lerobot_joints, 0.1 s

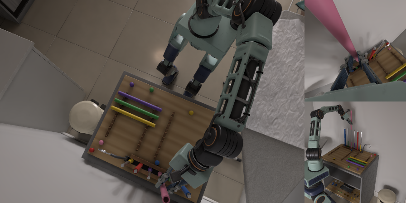R joints -48 37 -36 65 1 48 31, 718 254 401, 64 -7 -76, -12 -99 0, 18. Torso joints 394. Base. Camera 647 159 1100, -17 -14 -97, -60 80 -1
{"j1.pos": -48.0, "j2.pos": 37.2, "j3.pos": -35.5, "j4.pos": 64.5, "j5.pos": 1.0, "j6.pos": 48.1, "j7.pos": 31.3, "grip.pos": 13, "t1.pos": 394.1, "forward.pos": 0.0, "left.pos": 0.0, "turn_left.pos": 0.0}

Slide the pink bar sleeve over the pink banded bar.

{"j1.pos": -48.4, "j2.pos": 37.5, "j3.pos": -35.6, "j4.pos": 66.1, "j5.pos": 0.9, "j6.pos": 46.4, "j7.pos": 31.7, "grip.pos": 9, "t1.pos": 394.1, "forward.pos": 0.0, "left.pos": -0.2, "turn_left.pos": 0.0}
